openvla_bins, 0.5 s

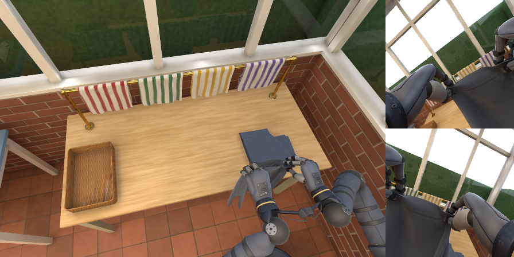R 358 135 827, -41 -17 90, 1 -98 -18, 0, tips 15 37 125, 22 51 126, 9 54 128, -13 47 122, -28 49 109. L 220 150 791, -10 -20 97, 14 97 22, 0, tips 15 -38 124, 21 -50 126, 9 -53 127, -13 -47 122, -28 -49 109. Base. Camera 1273, 3 -50 -87

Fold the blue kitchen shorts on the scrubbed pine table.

111 158 165 118 112 122 0 128 128 128 128 128 128 128 128 128 128 128 128 128 128 128 115 158 156 117 114 126 0 128 128 128 128 128 128 128 128 128 128 128 128 128 128 128 128 128 128
